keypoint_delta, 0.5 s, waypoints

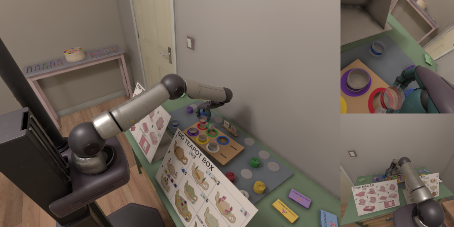R 157 725 844, 1 100 0, -69 1 73, 42, tips 15 19 124, 24 76 126, 6 75 126, -10 42 56, -22 42 51. Base. Camera 816, -4 62 78, 100 7 0

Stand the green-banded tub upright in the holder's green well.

R501524494485501515505499493t501513498i499492499m500493498r500500500l500500500 B500500500
